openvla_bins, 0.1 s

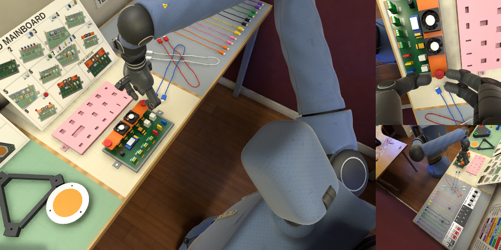R -154 -86 975, -2 52 86, -71 -61 36, 26, tips 0 -25 159, 15 23 160, -15 24 160. Base. Camera 1618, 3 -52 -85

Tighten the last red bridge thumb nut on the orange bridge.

137 123 115 128 118 114 65 128 122 128 128 134 128 128 134 128 128 128 128
